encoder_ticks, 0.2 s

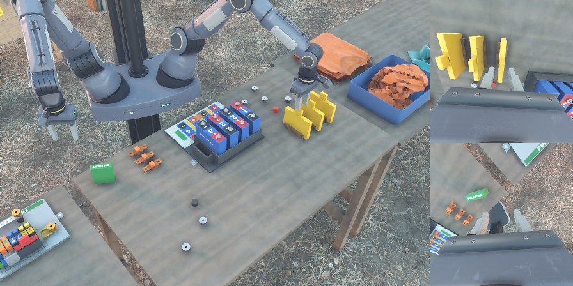R joints 5 7 -8 111 -22 59 18, 371 -331 217, 0 0 -100, -34 -94 0, 57. L joints 21 33 -26 76 -1 60 -21, 436 538 147, -1 0 -100, 35 -94 0, 32. Torso joints 584. Base. Camera 1471 -210 1213, -65 24 -72, 35 94 0
2109,2125,1960,3311,1799,2721,2250,57,2285,2424,1749,2917,2037,2732,1811,32,584,0,0,2048

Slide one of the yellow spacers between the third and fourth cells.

2107,2126,1960,3311,1798,2721,2253,57,2285,2424,1749,2920,2036,2727,1811,32,584,0,0,2048
